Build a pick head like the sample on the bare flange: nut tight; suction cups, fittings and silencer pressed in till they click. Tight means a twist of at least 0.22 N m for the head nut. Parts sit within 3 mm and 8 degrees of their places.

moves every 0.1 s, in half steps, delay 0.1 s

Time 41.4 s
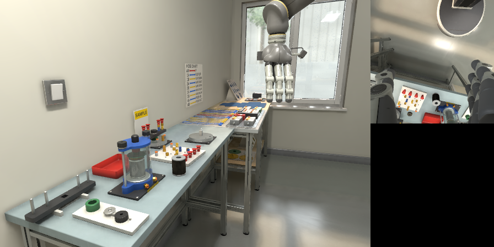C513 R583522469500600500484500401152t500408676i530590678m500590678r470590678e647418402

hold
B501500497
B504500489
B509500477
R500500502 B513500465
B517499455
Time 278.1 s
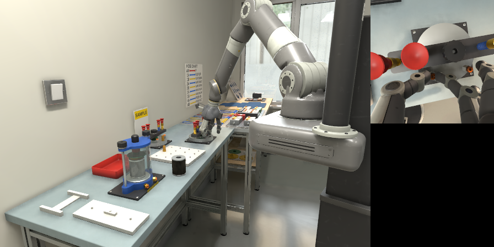C513 R528588573480596521558494581006t500485674i530597675m500514677r470598675e573446503

R500516498
R500508498
R500500498e504500501
R500496498e504498499
R500496500e502498500
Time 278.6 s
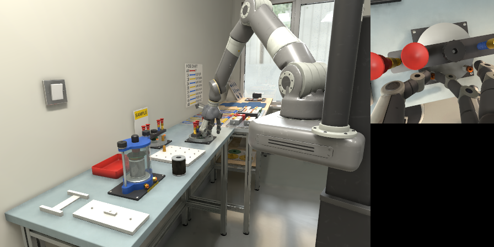C513 R528588573480596521558494581006t500485674i530595676m500514677r470596676e573446503

Re502498500
R500496498
hold
Rt500521490m500467482
Rt500507497m500488495
Rt500499500m500501500
Rt500498500m500502500
Rt500497500m500502500
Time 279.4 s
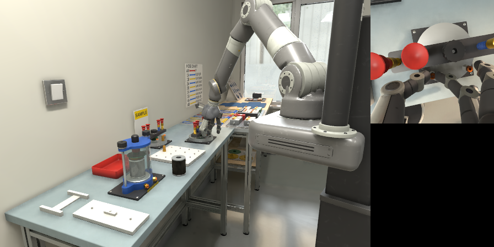C513 R529587573480596521558495581008t500484675i530595676m500515677r470596676e574445503

Rt500496500m500503500
Rt500494500i500515492m500505500r500514493
Rt500494501i500520489m500505500r500520488
Ri500519488r500519488
Ri500515489r500515489
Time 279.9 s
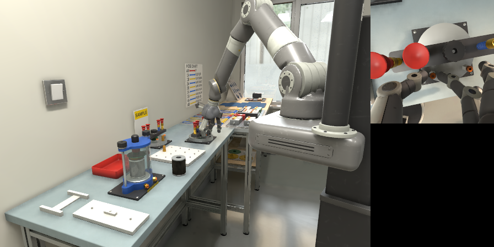C513 R528587572480596520558495581020t500478675i530607670m500521678r470607670e574445503

R500496500t500498500i500511491r500510493
R500480500i500508494r500507494
R500462498i500504496
R498452485500500498500i500502498r500501499
R490452466497500497500r500503497
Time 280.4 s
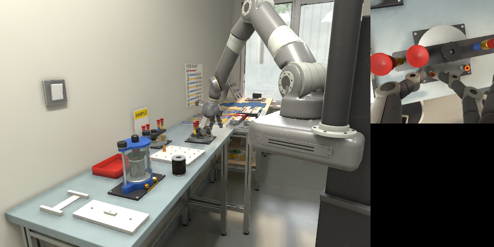C513 R529583572480596521558495581025t500475676i530624658m500523678r470621660e574443501

R477452436495500495500r500503497
R466452409494500492500r500505496
R450456396492500490500e467458429
R436462397490500489500r500505496
R419472407488498489500r500504496
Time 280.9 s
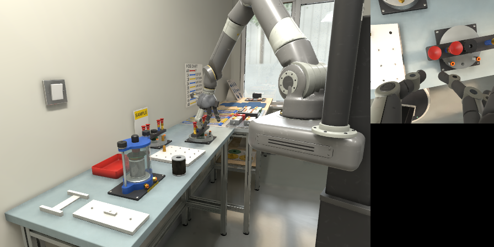C513 R523571556484597518558495581025t500475676i530624657m500523678r470621660e569431485

R405480418489498487500r500502498
R391490433489500487500
R381500449488500489500
R378518467490500489500
R383534480492500490500
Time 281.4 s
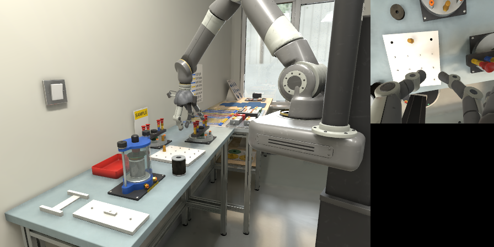C513 R498565534494599508557496582025t500475676i530624657m500523678r470625657e553432476

R407550491493500494500e430568530
R436558498497498497500e449562530
R468550502498500500500
R487536501
R496518499
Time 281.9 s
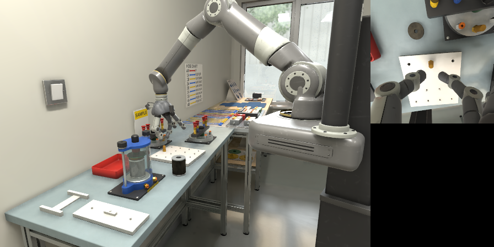C513 R473578530502600502557497582025t500475676i530624657m500523678r470625656e535449482

R500504500
hold
hold
R502512500
R502524500
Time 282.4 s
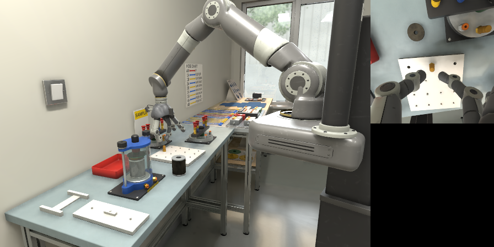C513 R473580530502600502557497582025t500475676i530624657m500523678r470625656e535450483

R502532500
R500532500
R500526500
R500518500
R500508500
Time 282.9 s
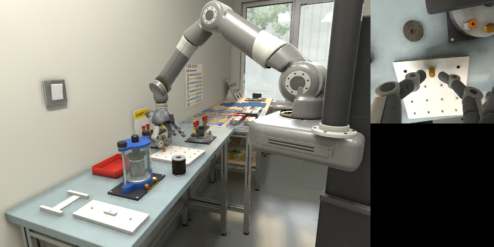C513 R473588530502600502557497582025t500475676i530624657m500523678r470625656e532454485

hold
hold
R500500500
Rt500504500m500496500
hold
Rt500504500m500496500
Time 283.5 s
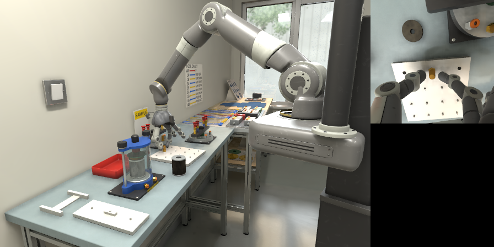C513 R473589530502600502557497582024t500475676i530624657m500522678r470625656e532454485

Rt500504500m500495500
Rt500504500
Rt500504500m500495500
Rt500504500m500495500
Rt500501500m500499500
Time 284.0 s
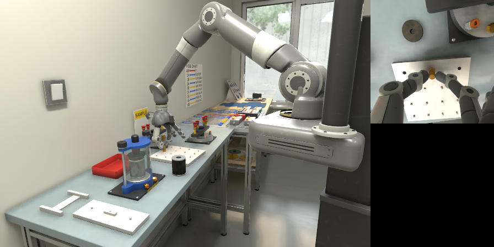C513 R473589530501600502557497582011t500481676i530624657m500516678r470625656e532454485

Rt500502499i500496503m500496498r500496504
Ri500494505r500493506
R500498500t500504499i500494505m500494498r500493506
R500490500i500495504
R500480500i500495504r500495504
R502468500i500495504
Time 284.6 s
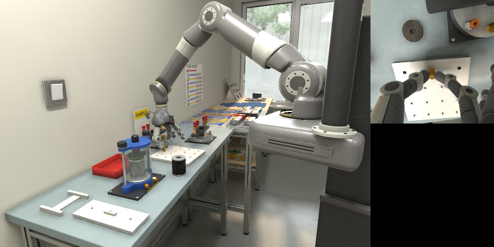C513 R473588530502600502557497582010t500482676i530618662m500515678r470618662e532454485

R506454501i500495504
R520434501500498500500
R538418504i500497502r500499501
R564420508500498500500
R589434517r500500499
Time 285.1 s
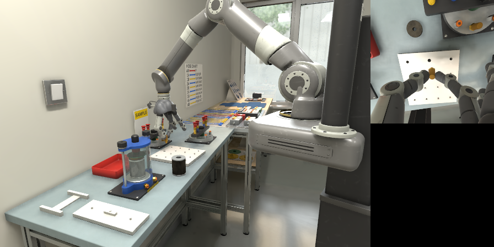C513 R477573530501600503556497583010t500482676i530612667m500515678r470615665e539444480

R603454526499496498500r500502498
R608470538499496498500
R607486550498496500500
R604498560498496500500e551490526
R597510572499496498500e542504538
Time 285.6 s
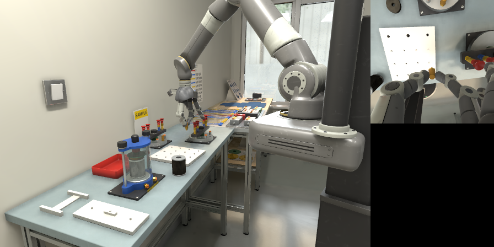C513 R501561537501600503554497584010t500482676i530611668m500515678r470612668e556432479

R586518582500496498500
R574528589500496498500
R564534595500496500500
R553540598500496500500
R544546596
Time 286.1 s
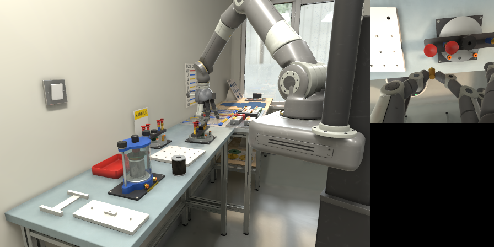C513 R527567561501600502550498587010t500482676i530611668m500515678r470612668e564438492

R531548582502498500500
R519546563502498500500
R511538538
R504528517
R499512506
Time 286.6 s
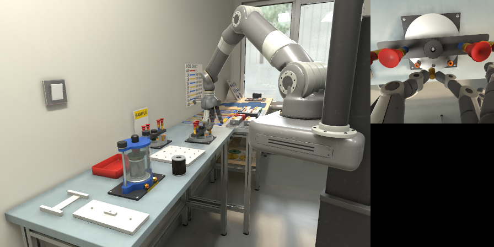C513 R535579581501600501548499588010t500482676i530611668m500515678r470612668e565453507

R498502500
hold
hold
R500506500502500499500
R500514500
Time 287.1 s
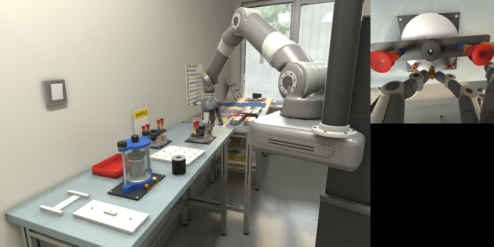C513 R535581582501600502548498588010t500482676i530611668m500515678r470612668e565453507

R499516498
R500512498
R500506500
hold
hold
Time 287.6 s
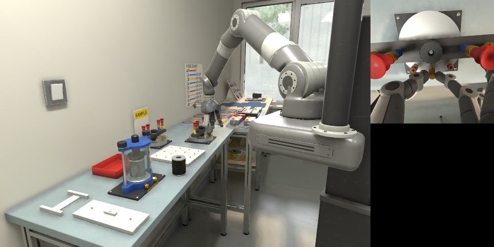C513 R535584582502600503548497587010t500482676i530611668m500515678r470612668e564455508

hold
R500502500t500510496i500501500m500484494
R500504500t500520491i500499501m500470485r500504497
R500506500t500529484i500495503m500457473r500502498
R500508498t500529484m500457473r500499500
R500512498i500493504r500498501
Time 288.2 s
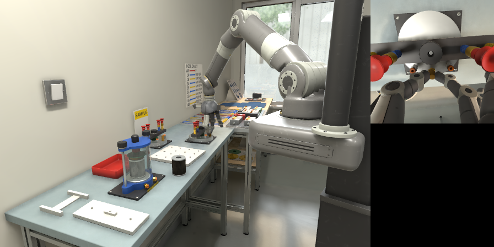C513 R535585582502600503548497588007t500484675i530610669m500514678r470612668e564455508

R500514498i500492504
R500520498i500492504m500456473r500502498
R500524498t500527486i500493504
R500524498i500495503r500504497
R500522500
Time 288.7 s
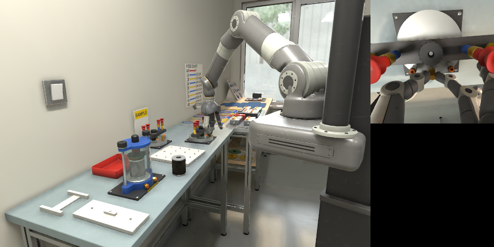C513 R535586582502600504548496588006t500485674i530599674m500514677r470603673e564456509

R500514500
R500506500
R500500500
R500494500
hold
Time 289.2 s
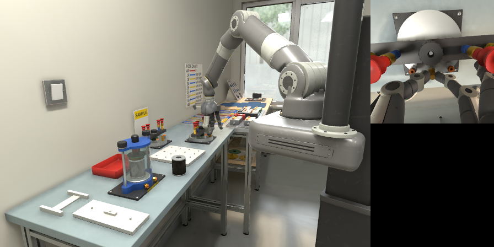C513 R535586582502600503548496588006t500484675i530596676m500514677r470602674e564456508

hold
Rt500522489m500466481r500505497
Rt500508497m500487495r500502499
Rt500499500m500501500r500501500
Rt500498500m500502500r500499501
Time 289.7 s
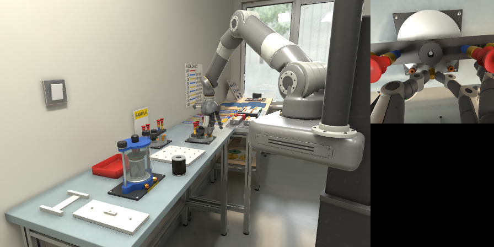C513 R535586582502600503548496587007t500484675i530596676m500514678r470603673e564455508

Rt500497500m500503500
Rt500496499m500503499
R500500498t500490500i500514492m500509500r500509494
Rt500492500i500517490m500508500r500512492
Ri500516490r500518487
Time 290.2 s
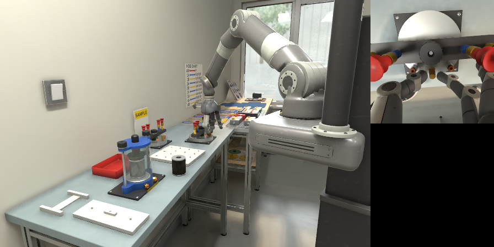C513 R535585582502600503548497588023t500476675i530602673m500522678r470604673e564455508

R500500500i500516489r500512491
R500498500t500499501i500513490r500509493
R500482500t500499501r500506495
R498462500t500499501i500503497
R491434496i500505496r500512490e511470480
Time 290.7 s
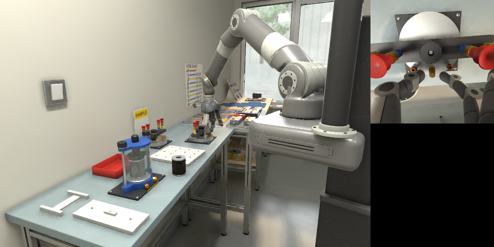C513 R535583582502600503548496588030t500472676i530620661m500526678r470614666e564454508

R482412491498500501500i500505496
R472398489i500504496
R466396487r500503497
R462402486498500500500i500502498
R462412486496500501500i500504496
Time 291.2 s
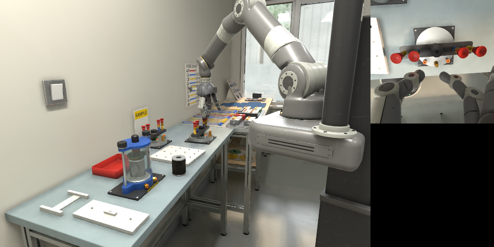C513 R528557579501600503548497588030t500472676i530621660m500526678r470624657e566444499

R468432488
R473454491
R481482493498500501500i500503497
R489500495
R496506499i500503497
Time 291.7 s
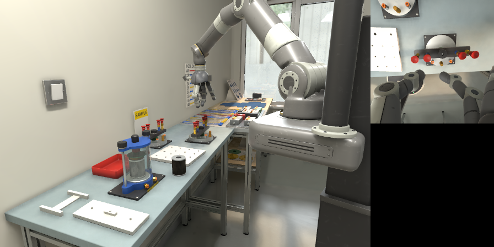C513 R521545576500600501548500587030t500472676i530622660m500526678r470624657e564440494

hold
hold
Ri500503497
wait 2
Ri500503497
hold
Ri500503497
Ri500503497
Ri500506495
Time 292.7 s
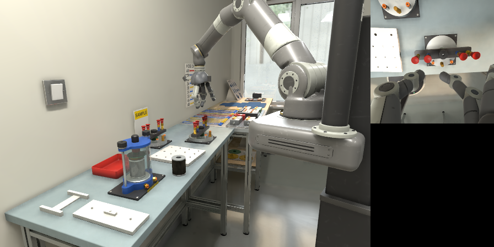C513 R520545576500600500548500587030t500472676i530619662m500526678r470624657e564441494

hold
Ri500507493
Ri500503497
Ri500502498
hold
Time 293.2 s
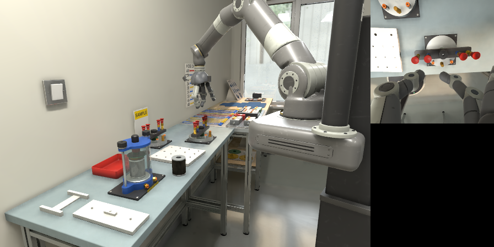C513 R520545576500600500548500587030t500472676i530622660m500526678r470624657e564441494

Ri500505496
hold
Ri500502498
done
